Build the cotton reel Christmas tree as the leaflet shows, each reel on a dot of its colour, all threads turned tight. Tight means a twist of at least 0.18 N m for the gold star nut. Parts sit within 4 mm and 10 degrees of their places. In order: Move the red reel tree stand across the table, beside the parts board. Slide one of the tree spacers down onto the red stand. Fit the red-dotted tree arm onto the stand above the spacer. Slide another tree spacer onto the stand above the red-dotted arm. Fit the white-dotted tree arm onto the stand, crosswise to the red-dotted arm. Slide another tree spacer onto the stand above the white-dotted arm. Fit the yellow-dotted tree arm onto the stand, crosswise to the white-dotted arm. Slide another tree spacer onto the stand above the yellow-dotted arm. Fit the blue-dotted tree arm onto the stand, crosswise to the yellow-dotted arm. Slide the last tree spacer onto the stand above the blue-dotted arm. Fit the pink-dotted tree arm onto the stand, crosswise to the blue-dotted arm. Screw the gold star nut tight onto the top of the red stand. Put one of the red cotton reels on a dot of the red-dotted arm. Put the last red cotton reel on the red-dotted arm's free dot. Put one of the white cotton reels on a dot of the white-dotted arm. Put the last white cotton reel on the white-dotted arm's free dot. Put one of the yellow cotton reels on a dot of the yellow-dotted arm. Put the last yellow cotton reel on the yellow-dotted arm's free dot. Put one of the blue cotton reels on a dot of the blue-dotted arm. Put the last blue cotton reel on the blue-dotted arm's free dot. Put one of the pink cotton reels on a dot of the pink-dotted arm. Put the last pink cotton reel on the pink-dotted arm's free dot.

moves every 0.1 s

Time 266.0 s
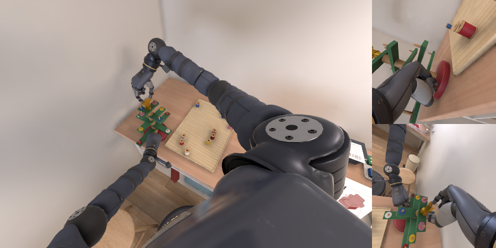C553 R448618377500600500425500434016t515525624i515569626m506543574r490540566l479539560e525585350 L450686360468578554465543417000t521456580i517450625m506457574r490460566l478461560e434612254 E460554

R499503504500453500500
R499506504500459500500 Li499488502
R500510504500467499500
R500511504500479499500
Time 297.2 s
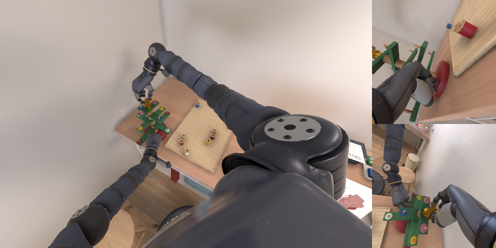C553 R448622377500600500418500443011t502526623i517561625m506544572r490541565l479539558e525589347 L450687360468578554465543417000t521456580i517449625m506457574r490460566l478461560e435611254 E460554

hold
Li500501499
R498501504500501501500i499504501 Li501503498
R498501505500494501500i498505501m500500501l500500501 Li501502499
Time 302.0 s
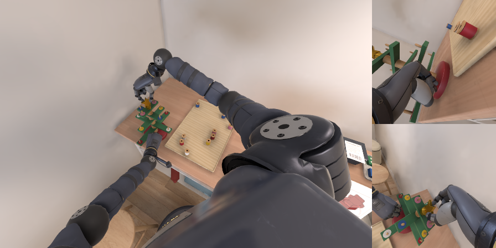C553 R447622379499600500400499496013t518526625i515565625m506544568r490541561l479540555e537594345 L450686360468577554465544417000t521456580i517449625m506457574r490460566l478461560e435611254 E460554

R499501502500509499500t497501499 Li503515494
R499502502500511500500m500500502r500499502l500500502
R499502502500512501500t498500499i499502500m500500502r500500502 L501512496
R500502502500508500500m500500502r500500502l500500502 Li497513494
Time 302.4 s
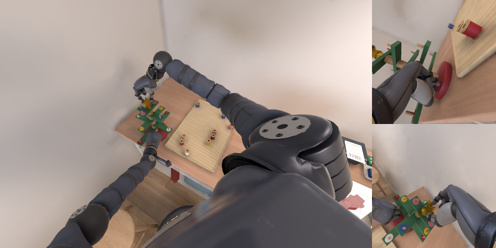C553 R447622379499600501401499511014t516526624i515566625m506544570r490541563l478540557e539595344 L450685361468577555465544417000t521456580i523455624m506457574r490460566l478461560e435611254 E460554

Rt499501500m500500502r500500502 L500513494i497511495
Rm500500502r500500502l500500502 L497508497i499507497
Rm500500502 L495507498i500506497
Rm500500502r500499501 L494508499i501506497
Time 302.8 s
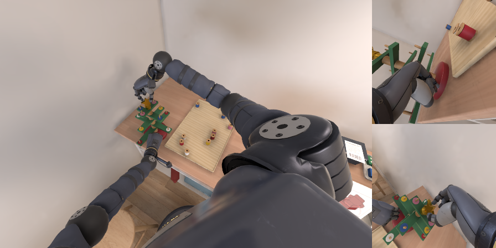C553 R447622378499600501401499513015t515526624i515568625m507543573r490541565l478540559e539595344 L451686360468578554465543417000t521457581i519460622m506457574r490460566l478461560e434612253 E460554

Rl501499501 Li501505498
L496510498i499503499
R499502503499500500500 Li499501499
Li498499500
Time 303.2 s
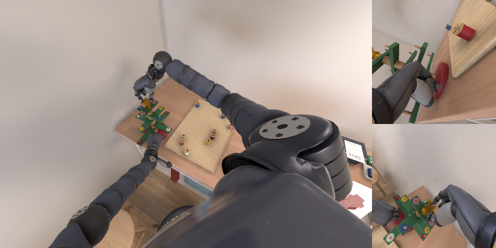C553 R447622379499600500401499513014t515526624i515568625m507543574r490540566l479539560e539595344 L451686360468578554465543417000t521456581i518459622m506457574r490460566l478461560e435612254 E460554

Rt500495500i500504500 L494508499i498499500
R498501502500504500500 L494502497
R499500502500507500500 L495495495
R499495501500507500500 L497488488i498500500
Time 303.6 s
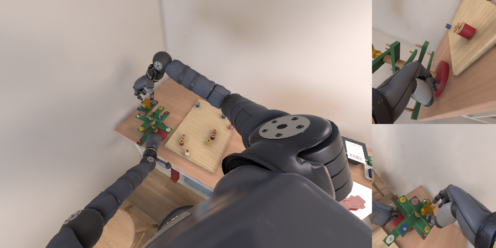C553 R447622378499600500402499518021t515522624i515572625m507544574r490540566l479539560e540596343 L450686357468579553465542416000t521456580i518457622m506457574r490460566l478461560e431612250 E460554

R500488499500507500500 L501484479i499497501
R501483498500507500500 L499486475500498499500i499496502
R504483498500508500500 L495490475499496499500i499496502e477501482
R516488496499507500500 L487492468498492498500i500498501e474501476
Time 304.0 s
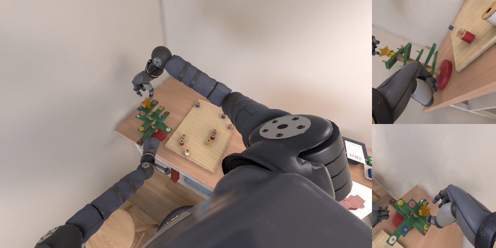C553 R449615378499600500405499531021t515522624i515572625m507544574r490540566l479539560e541595344 L449679346467579551469542414000t521456580i517452625m506457574r490460566l478461560e420614242 E460554

R530494492497506501500 L479492460498489497500i500499500e471503468
R545498487495507502500 L474492453497486496500e472504462
R555500483494509502500 L472492450497485495500e476502460
R559501481494510502500 L471493450497484495500e479500459
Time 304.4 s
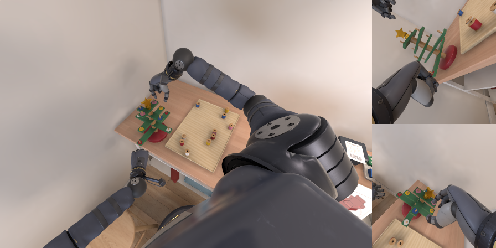C553 R466614373497600494409499540021t515521624i515572625m507544574r490540566l479539560e560594340 L439676327463583541488540409000t521456580i518454624m506457574r490460566l478461560e408615225 E460554

R558503482494509502500 L470494452497484495500i500498501e482499460
R550505485494508502500e559477479 L474495459498487496500e485499465
R540505488495507502500e550470481 L478496467499489496500e489497472
R536505490496506502500e543470480 L480497470499490496500e491496475
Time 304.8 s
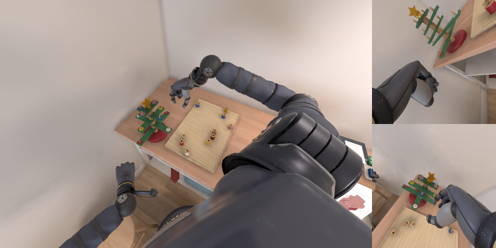C553 R488615366492599487415499552021t515521624i515572625m507544574r490540566l479539560e586585331 L428674308462587531509537408000t521456580i518452624m506457574r490460566l478461560e401614210 E460554

R535505489496505502500e533488473 L480497470499490497500e491496475
R535506488496505502500e522517464 L480497469499490497500e492495475
R537508489496506502500e512536455 L480496470500490497500e492494474
R543512487496507502500e510537447 L477496465500489496500e491491470
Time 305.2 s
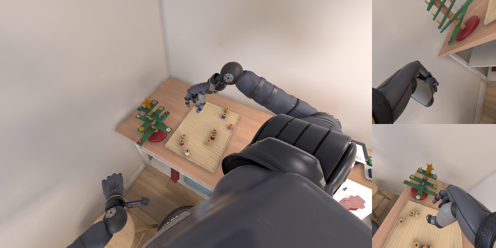C553 R506618361485597482420499560021t515521624i515572625m507544574r490540566l479539560e597589315 L418672292463590524527535410000t521456580i518452625m506457574r490460566l478461560e398612198 E460554

R551517485495509502500e512529438 L471496457500487495500e490486465
R555522483495510503500 L468495452500485495500e489482461
R555526482495509503500 L468495451500484495500e490480462
R555528482495509503500 L467495451501484494500e491477463
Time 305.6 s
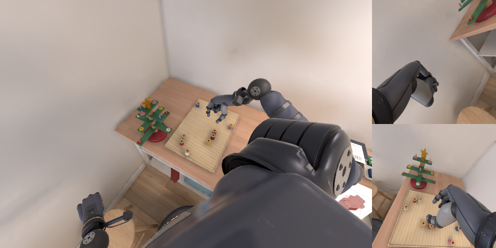C553 R530627354478595478430500571021t515521624i515572625m507544574r490540566l479539560e602599288 L404670271466593516550532420000t521456580i518452625m506457574r490460566l478461560e393604182 E460554

R555527483495510504500 L467495452501485494500e491473463
R554526484495510504500 L467495452501485495500e492471466
R553524484496509504500 L467495451502484495500e494469468
R545519486497507504500 L468495451502484495500e494466470
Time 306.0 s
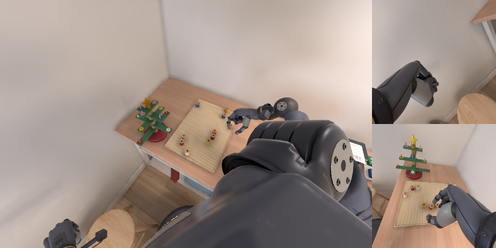C553 R553638347468592476441500581021t515521624i515572625m507544574r490540566l479539560e602600265 L390668249471595511570529435000t521456580i518452625m506457574r490460566l478461560e390591166 E460554

R532514490497505503500 L468495451503484495500e495464474
R518509495498503501500 L468496452503485495500
L469496454503485496500
R500501500 L474496462502487497500
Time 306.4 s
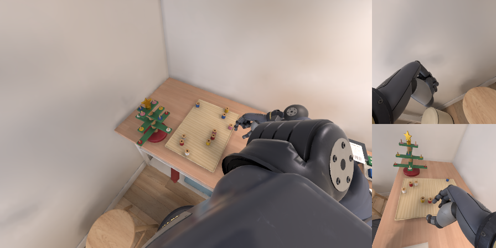C553 R560641345465590476444500583021t515521624i515572625m507544574r490540566l479539560e601600259 L377666227475596510585527454000t521456580i518452625m506457574r490460566l478461560e388575155 E460554

L481497472502491497500
L489498484501495498500
L496499494500498500500
hold
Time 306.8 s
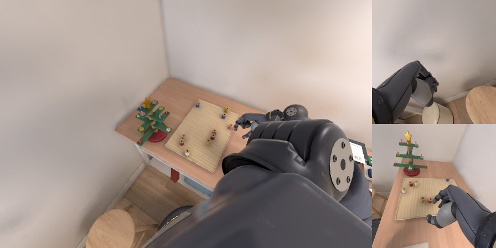C553 R560641345465591476444501583021t515521624i515572625m507544574r490540566l479539560e601600259 L373665221476597510588526461000t521456580i518452625m506457574r490460566l478461560e388568152 E460554

hold
hold
hold
R500499499
R501498498
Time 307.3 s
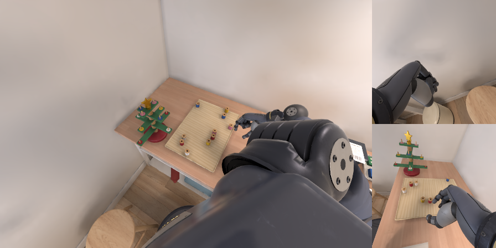C553 R560641344465591476444501583021t515521624i515572625m507544574r490540566l479539560e601600259 L373665221476597510588526460000t521456580i518452625m506457574r490460566l478461560e388569152 E460554

hold
hold
hold
B500500504
B500500515
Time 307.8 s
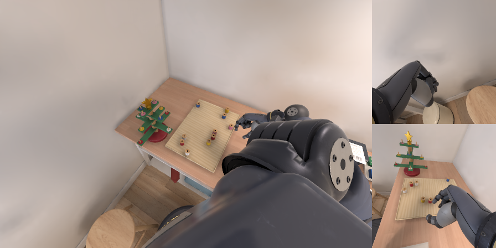C553 R560641344465591476444501583021t515521624i515572625m507544574r490540566l479539560e601599258 L373665221476597509588526460000t521456580i518452625m506457574r490460566l478461560e388569153 E460554

B500500529
R498500500 L500500499 B500500543
B500500554
R499499500 L500500498 B500500563
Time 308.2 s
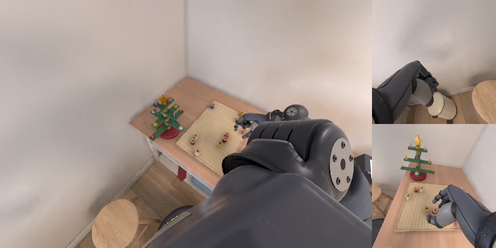C553 R560641344465591476444501583021t515521624i515572625m507544574r490540566l479539560e602600256 L373665221476597509588526460000t521456580i518452625m506457574r490460566l478461560e386569155 E460554

B500500569
R500500500 B500500571
B500500571
B500500567
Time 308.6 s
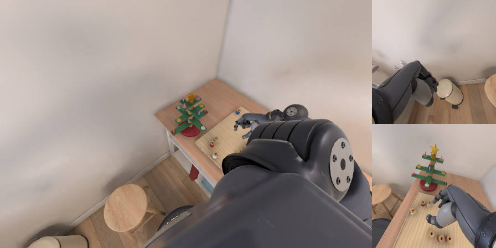C553 R560641344465591476444501583021t515521624i515572625m507544574r490540566l479539560e602599256 L373665221476597510588526460000t521456580i518452625m506457574r490460566l478461560e386568155 E460554

B500500561
B500500552
B500500540
R501500500 L500500501 B500500527
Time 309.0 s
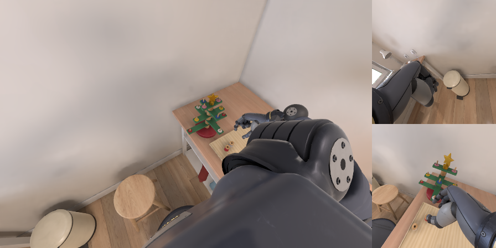C553 R560641344465591476444501583021t515521624i515572625m507544574r490540566l479539560e601599258 L373665221476597510588526460000t521456580i518452625m506457574r490460566l478461560e387568153 E460554

B500500513
R502500500 L500500502
hold
hold
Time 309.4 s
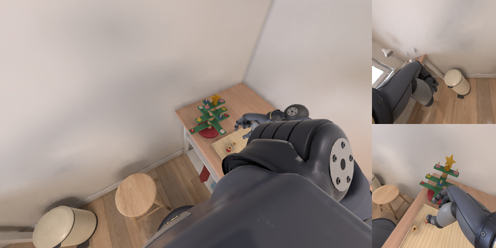C553 R560641344465591476444501583021t515521624i515572625m507544574r490540566l479539560e601599259 L373665221476597510588526460000t521456580i518452625m506457574r490460566l478461560e388569152 E460554

hold
hold
E488499
E461498
E429496
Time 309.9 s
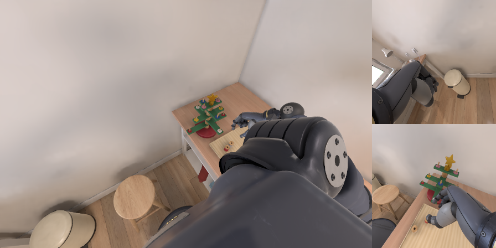C553 R557641346466591475442501581021t515521624i515572625m507544574r490540566l479539560e600599262 L373665218476597509589526463000t521456580i518452625m506457574r490460566l478461560e390569149 E458554

E406494
E401494
E417495
E448497
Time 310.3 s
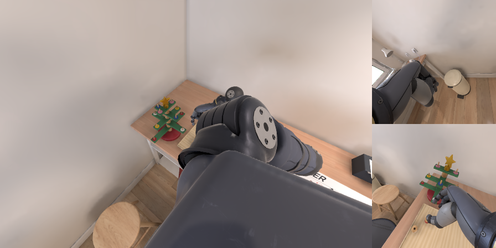C552 R511641360478591464416501554021t515521624i515572625m507544574r490540566l479539560e582600298 L388665172474597499597526499000t521456580i518452625m506457574r490460566l478461560e430569115 E436553

hold
hold
hold
hold
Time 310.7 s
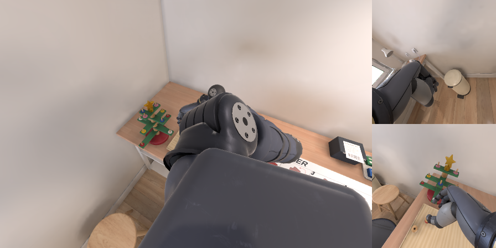C551 R494641360483591461409501542021t515521624i515572625m507544574r490540566l479539560e573600308 L397666159475597496596526511000t521456580i518452625m506457574r490460566l478461560e446569107 E429552

hold
hold
R506492500500499500500
R513485501500498500500
R522492502500497500500e500503493
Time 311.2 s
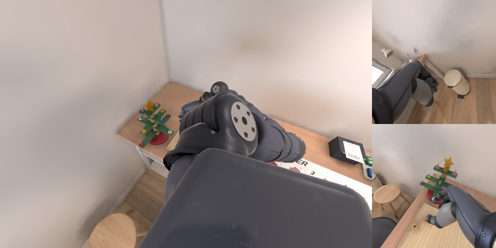C551 R498637361484591461408501540021t515521624i515572625m507544574r490540566l479539560e575598308 L397666159475597496596526511000t521456580i518452625m506457574r490460566l478461560e446569107 E429552

R527505502500496500500e496509489
R522521501500495500500
R513535501500495500500
R498547501500495500500
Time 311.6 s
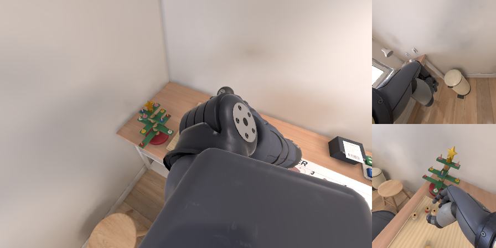C551 R506649361486591460406500534021t515521624i515572625m507544574r490540566l479539560e572602305 L397666159475597496596526512000t521456580i518452625m506457574r490460566l478461560e446569107 E429552

R485554500500495500500
R478556499500495500500
R476552498
R481540498501498500500
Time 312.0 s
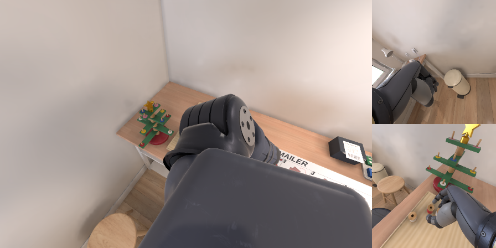C551 R497672360488590459404500528021t515521624i515572625m507544574r490540566l479539560e563611308 L397666159475597496596525511000t521456580i518452625m506457574r490460566l478461560e446569107 E429552

R488528499
R494514500
R499504500
hold
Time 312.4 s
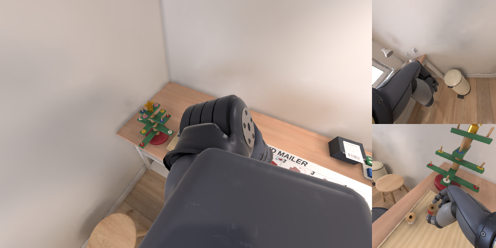C551 R495678360488591459404500527021t515521624i515572625m507544574r490540566l479539560e559614309 L397666159475597496596526511000t521456580i518452625m506457574r490460566l478461560e446569107 E429552

hold
hold
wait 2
R495508502
R491516503500499499500
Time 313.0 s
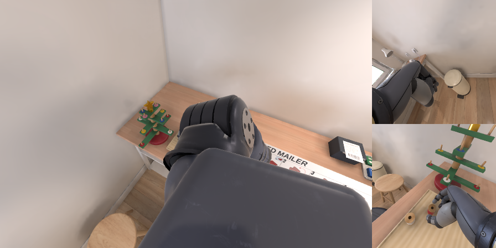C551 R493680361488591459404500527021t515521624i515572625m507544574r490540566l479539560e558614309 L397666159475597496596526512000t521456580i518452625m506457574r490460566l478461560e446569107 E429552

R493518503
R497515502500500500500
R500509500
hold
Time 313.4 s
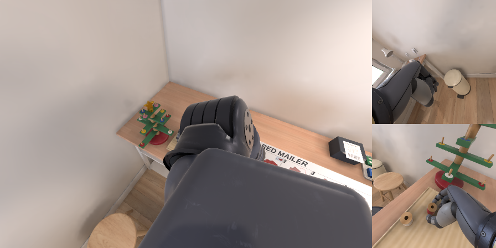C551 R492686361489591459404500527021t515521624i515572625m507544574r490540566l479539560e554616311 L397666159475597496596526511000t521456580i518452625m506457574r490460566l478461560e446569107 E429552

hold
hold
Rt500505500i500496500
Rt500506500
Ri500496500
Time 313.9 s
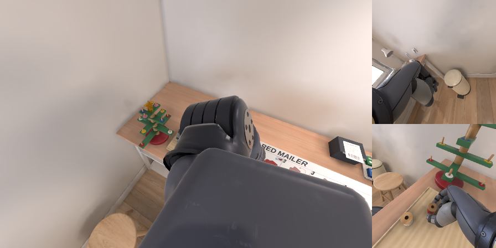C551 R492686361489591459404500527017t515525624i515569625m507544574r490540566l479539560e554616311 L397666159475597496596526511000t521456580i518452625m506457574r490460566l478461560e446569107 E429552

Rt500504500i500495500
Rt500504500
Rt500504500i500495500
Rt500501500i500498500
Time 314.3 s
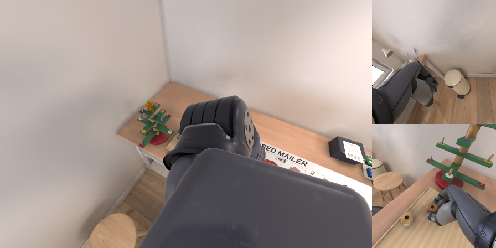C551 R492686361489591459404500527011t515529625i515566626m507544574r490540566l479539560e554616311 L397666159475597496596526512000t521456580i518452625m506457574r490460566l478461560e446569107 E429552

Rt501505498i501494498m500500499r500501499l500501499
Rt501510497i502490497m500500497r500500497l501500497
Rt501512497i502489497
Rt501512497m500500497r500500497l501500497
Ri501489497m500500497r500500497l501500497
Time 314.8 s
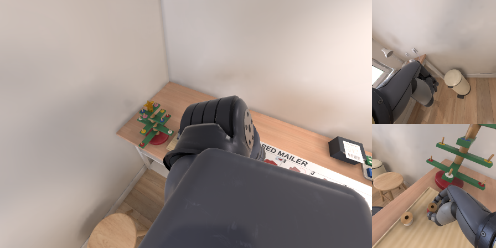C551 R492686361489591459404500527010t515530624i516565625m507544571r490540562l479539556e554616311 L397666159475597496596526512000t521456580i518452625m506457574r490460566l478461560e446569107 E429552

R500499500m500500497
R500491500m500500497r500500497l500500498
R500481501
R499469501m500500497r500501497l500500498
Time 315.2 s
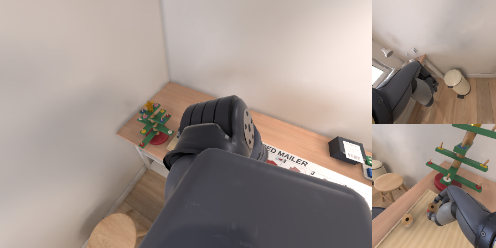C551 R492680361489591459404500527010t515530624i515565625m507544567r490540559l479539554e556615311 L397666159475597496596526511000t521456580i518452625m506457574r490460566l478461560e446569107 E429552

R498459502500501500500
R497459507500502500500m500500497r500501498l500501498
R496465514499502500500
R494470527499503500500
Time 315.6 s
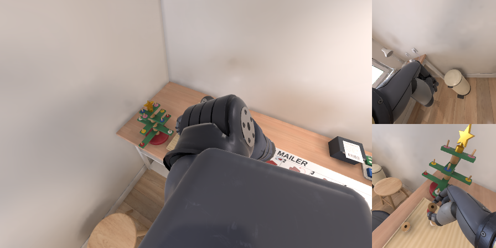C551 R491663366488591460404501530010t515530624i515565625m507544564r490541557l478540552e561611314 L397666159475597496596526512000t521456580i518452625m506457574r490460566l478461560e446569107 E429552

R491474540500504500500m500501498r500501499l500501499
R489478548500504500500
R487482551500504501500
R484487552500503501500r499501499l500501499
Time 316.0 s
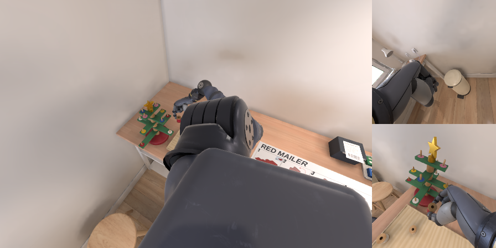C551 R486654384485591460406500535010t515530624i515565625m507545562r490542556l478541551e554607329 L397666159475597496596526511000t521456580i518452625m506457574r490460566l478461560e446569107 E429552

R481492551500503500500
R476499546500504499500
R473506538501504499500
R472514528501504500500
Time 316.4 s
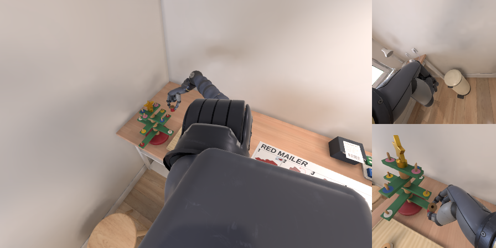C551 R474654406483590461408501540010t515530624i515565625m507545562r490542556l478542551e539603345 L397666158475597496596526511000t521456580i518452625m506457574r490460566l478461560e446569107 E429552

R473521517501503500500
R479522508501502500500
R487519503501502500500
R494511500
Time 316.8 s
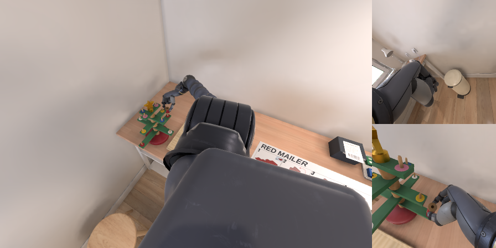C551 R466663410482590461410500543010t515530624i515565625m507545562r490542556l478542551e527604349 L397666159475597496596526511000t521456580i518452625m506457574r490460566l478461560e446569107 E429552

hold
R500500500
hold
hold
hold
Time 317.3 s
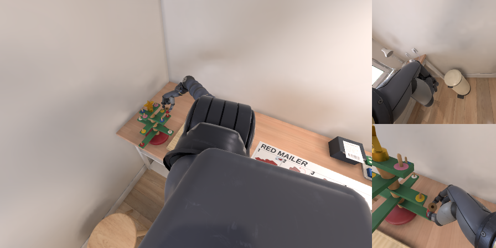C551 R466663410482591462410500543010t515530624i515565625m507545562r490542556l478542551e526604349 L397666159475597496596526512000t521456580i518452625m506457574r490460566l478461560e446569107 E429552

hold
R500501499
R500504499
R500505499
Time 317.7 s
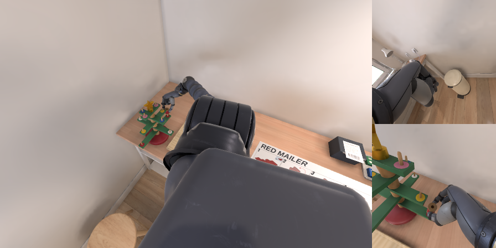C551 R466664410482591462410500543010t515530624i515565625m507545562r490542556l478542551e526604349 L397666159475597496596526512000t521456580i518452625m506457574r490460566l478461560e446569107 E429552

R500506500
R500506500
R500505500
R500505500
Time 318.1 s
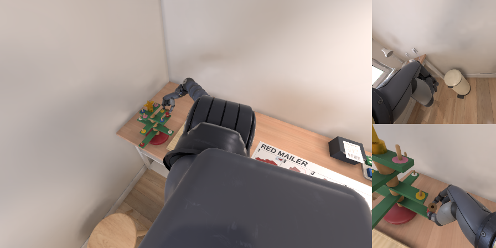C551 R466667409482591462410500543010t515530624i515565625m507545562r490542556l478542551e524604349 L397666159475597496596526511000t521456580i518452625m506457574r490460566l478461560e446569107 E429552

R500506500
R499506500
R499505500t500511497i502488497r500501500
R499505500
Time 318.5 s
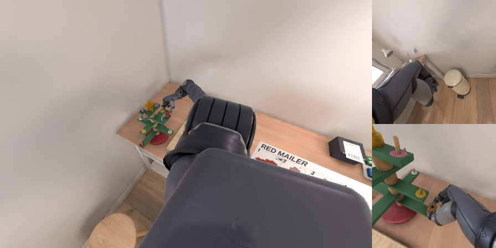C551 R465669409482591462410500543010t515530624i515565625m507545562r490542556l478542551e523605349 L397666159475597496596526511000t521456580i518452625m506457574r490460566l478461560e446569107 E429552

R500505501
R500506501
hold
hold
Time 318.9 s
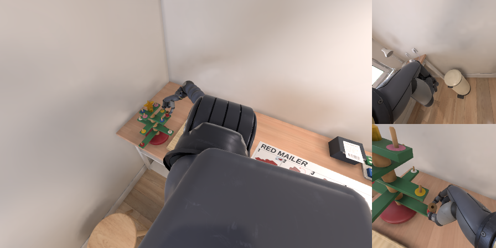C551 R465671410482591462410500543010t515529624i515564625m507545562r490543556l478542550e521605349 L397666159475597496596526512000t521456580i518452625m506457574r490460566l478461560e446569107 E429552

Rt501510497i502490497
Rt500505499i500495499
Rt500499500i500501500
Rt500498500i500502500
Rt500497500i500503500
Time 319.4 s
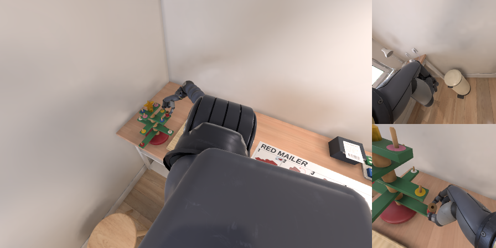C551 R465671410482591462410500543013t514527624i515566625m507545562r490543556l478542550e521605350 L397666159475597496596526512000t521456580i518452625m506457574r490460566l478461560e446569107 E429552

Rt500497500i500504500
Rt500495500i500505500m500499504r500499502l500499501
Ri500504500m500498507r500498506l501498505
Rt501497500i500503500m499499509r500499505l501499504
